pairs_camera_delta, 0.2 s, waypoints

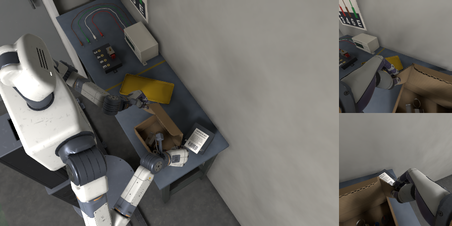R 48 160 1310, 6 -16 98, 99 11 -4, 0, tips 15 38 124, 21 52 125, 4 51 125, -12 49 122, -27 49 110. L -109 -36 1402, 55 47 70, -20 88 -43, 0, tips 15 -38 124, 21 -52 126, 4 -50 125, -13 -49 121, -27 -49 110. Base. Camera 2230, 2 -43 -90

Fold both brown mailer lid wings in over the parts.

R: position x=-13 y=-7 z=+4 rotation rx=-0.3 ry=+4.0 rz=+8.8 grip=+1 thumb thumb_x=+1 thumb_y=+16 thumb_z=-6 index index_x=-1 index_y=-9 index_z=-3 middle middle_x=+1 middle_y=-4 middle_z=-2 ring ring_x=+0 ring_y=-2 ring_z=-1 little little_x=+0 little_y=+1 little_z=+0 | L: position x=+3 y=+14 z=-5 rotation rx=+0.4 ry=-4.1 rz=-8.4 grip=+1 thumb thumb_x=+2 thumb_y=-17 thumb_z=-7 index index_x=-1 index_y=+12 index_z=-5 middle middle_x=+1 middle_y=+4 middle_z=-2 ring ring_x=+0 ring_y=+1 ring_z=-1 | base forward=+0 left=+0 turn_left=+0.0
